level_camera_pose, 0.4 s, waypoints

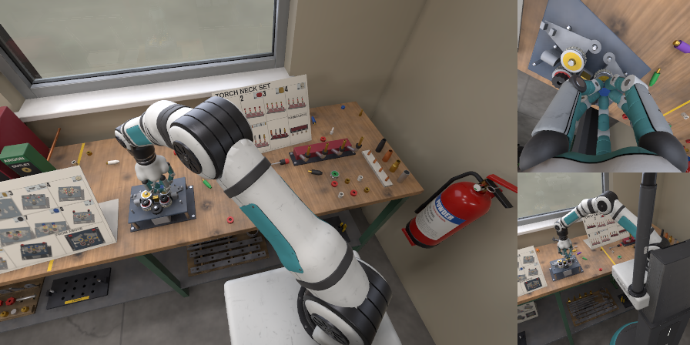R -342 721 486, 0 100 0, 100 0 -4, 15, tips 0 -14 146, 15 -5 146, 9 13 146, -9 13 146, -14 -4 147. Base. Camera 1702, 0 80 60, 100 0 0
R415680372500600500600500496015t500500500i500500500m500500500r500500500l500500500 B500500500

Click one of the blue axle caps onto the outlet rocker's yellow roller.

R415681372500600500600500496000t501508496i490502495m492491493r507493495l509503495
